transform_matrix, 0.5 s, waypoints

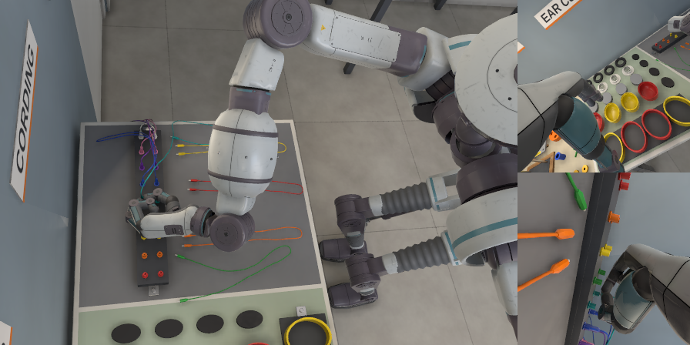R 839 -14 45, 41 -83 -37, 90 43 2, 0, tips 22 49 132, 27 68 137, 9 56 79. L 434 518 253, 0 0 -100, -100 0 0, 119, tips 21 14 152, 30 -130 154, 6 -130 154. Base. Camera 805 437 1068, -22 -44 -87, -98 11 19
right matrix: -0.144 0.901 0.409 0.839 0.346 0.433 -0.832 -0.014 -0.927 0.022 -0.374 0.045; gripper: 0.000; thumb: 0.022 0.049 0.132; index: 0.027 0.068 0.137; middle: 0.009 0.056 0.079
left matrix: 0.000 -1.000 0.002 0.434 -1.000 0.000 0.000 0.518 0.000 -0.002 -1.000 0.253; gripper: 0.119; thumb: 0.021 0.014 0.152; index: 0.030 -0.130 0.154; middle: 0.006 -0.130 0.154
base: 0.000 0.000 0.000

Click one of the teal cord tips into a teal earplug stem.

right matrix: -0.152 0.900 0.408 0.839 0.344 0.435 -0.832 -0.014 -0.927 0.014 -0.376 0.042; gripper: 0.001; thumb: 0.024 0.056 0.129; index: 0.029 0.060 0.133
left matrix: -0.001 -1.000 0.000 0.435 -1.000 0.001 0.000 0.518 0.000 0.000 -1.000 0.252
